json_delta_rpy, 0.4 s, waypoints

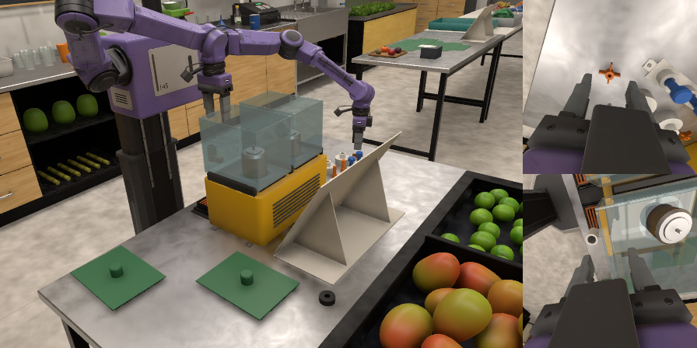R 374 -65 324, 1 0 -100, 100 0 1, 54. L 520 548 53, -1 0 -100, 39 -92 -1, 54. Base. Camera 1238 -884 718, -58 68 -45, 77 64 -4

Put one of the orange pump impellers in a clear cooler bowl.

{"right": {"position": {"x": -0.1, "y": 0.5, "z": 33.9}, "rotation": {"roll": -0.2, "pitch": 0.2, "yaw": 0.0}}, "left": {"position": {"x": -0.3, "y": 0.2, "z": -44.4}, "rotation": {"roll": -0.2, "pitch": -0.6, "yaw": 0.0}}, "base": {"forward": 0.1, "left": 0.0, "turn_left": 0.0}}
